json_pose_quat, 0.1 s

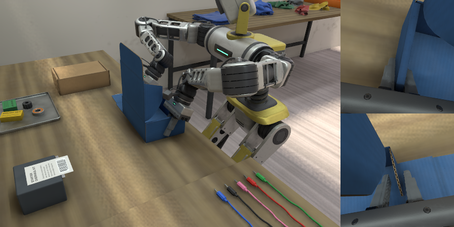R 436 -125 51, 67 5 -74, 7 -100 0, 25. L 389 102 28, 49 4 -87, 8 -100 0, 10. Base. Camera 731 882 607, -36 -78 -51, -91 41 1
{"right": {"position": [0.436, -0.125, 0.051], "rotation": [0.013, -0.933, -0.035, -0.359], "gripper": 0.025}, "left": {"position": [0.389, 0.102, 0.028], "rotation": [0.010, -0.966, -0.037, -0.256], "gripper": 0.010}, "base": [0.000, 0.000, 0.000]}

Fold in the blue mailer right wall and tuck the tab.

{"right": {"position": [0.425, -0.130, 0.087], "rotation": [0.013, -0.935, -0.035, -0.353]}, "left": {"position": [0.390, 0.102, 0.020], "rotation": [0.013, -0.962, -0.040, -0.270], "gripper": 0.008}}
